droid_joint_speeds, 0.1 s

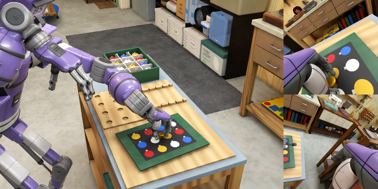R joints 137 54 -50 100 -100 113 -141, 489 -271 408, 0 0 -100, 100 0 0, 96, tips 15 -12 123, 21 106 124, 4 106 125, -13 107 122. L joints 106 -1 -73 49 30 -98 97, 671 38 41, 0 0 -100, -60 -80 0, 28, tips 15 -25 124, 24 -68 125, 6 -68 125, -10 -40 66. Torso joints 348. Base. Camera 883 -884 825, -25 81 -53, 96 29 -2

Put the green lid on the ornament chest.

[0.00, 0.00, 0.00, 0.00, 0.00, 0.00, 0.00, 0.00, 0.000, 0.000, 0.000, 0.000, 0.000, 0.000, 0.000, 0.000, 0.000, 0.000, 0.000, 0.000, 0.00, 0.00, 0.00, 0.00, 0.00, 0.00, 0.00, 0.78, 0.000, 0.000, 0.000, 0.000, 0.019, 0.000, 0.000, 0.016, 0.000, 0.000, 0.000, 0.000, 0.000, 0.000, 0.000, 0.00]
